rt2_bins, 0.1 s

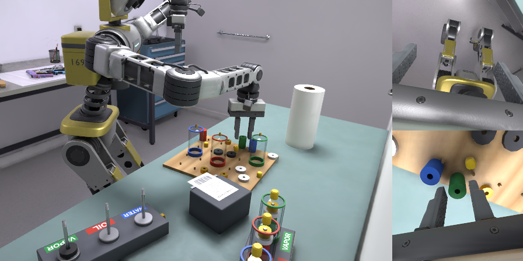R 490 -185 55, 0 0 -100, -100 -9 0, 32. L 255 115 287, 0 0 -100, 0 -100 0, 110. Base. Camera 311 -1145 476, 2 92 -39, 100 0 5

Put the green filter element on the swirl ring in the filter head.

0 128 128 126 128 128 128 180 128 128 128 128 128 128 0 128 128 128
